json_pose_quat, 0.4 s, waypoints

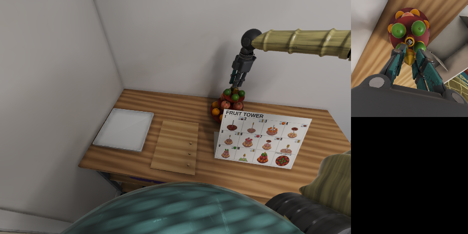R 728 -503 308, -1 0 -100, -100 -1 1, 25. Base. Head -13 50. Camera 126 -18 822, 63 -14 -76, -22 -98 0
{"arm": {"position": [0.728, -0.503, 0.308], "rotation": [0.003, 0.712, -0.703, -0.001], "gripper": 0.025}, "base": [0.000, 0.000, 0.000], "head": [-0.220, 0.867]}

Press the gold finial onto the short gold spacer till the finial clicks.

{"arm": {"position": [0.734, -0.527, 0.299], "gripper": 0.000}}
